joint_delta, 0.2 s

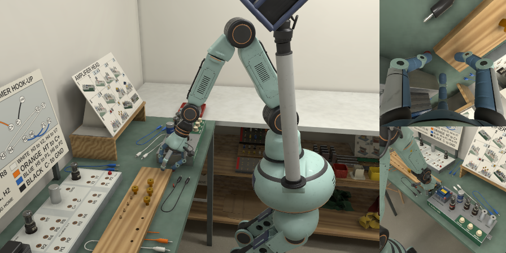R joints -21 13 133 13 0 -20, 394 177 892, 38 20 -90, 80 42 43, 53, tips 0 -33 146, 30 18 146, -31 18 146. Torso joints 241. Base. Camera -87 1375 1668, 27 -86 -42, -96 -29 -1

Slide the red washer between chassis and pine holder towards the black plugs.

R488490527577483434506t500491502i500500500m499500500 B500500500
